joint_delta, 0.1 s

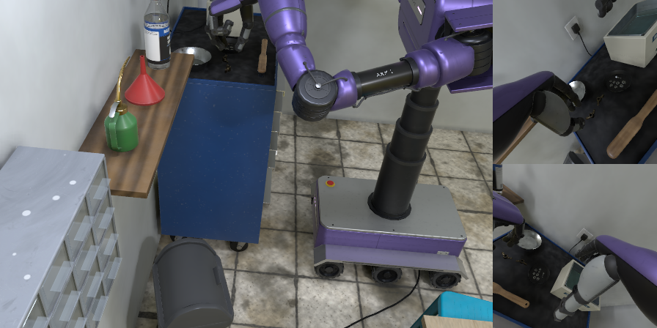R joints 106 36 -70 106 71 -100 65, 761 -194 1225, 0 0 -100, 100 0 0, 168, tips 26 -19 216, 37 182 218, 7 183 219, -22 184 213, -49 181 180. L joints 80 24 -54 104 53 -99 46, 792 99 1080, -2 1 -100, -96 29 2, 35, tips 26 -51 218, 41 -112 220, 11 -112 220, -17 -70 116, -37 -69 104. Torso joints 408. Camera 663 1757 1858, 2 -78 -63, -100 -7 6

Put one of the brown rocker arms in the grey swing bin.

R500500500500501501500500t500500500m500500500r500500500 L498476484486482526505501t500500500i500500500m500500500r500500500l500500500
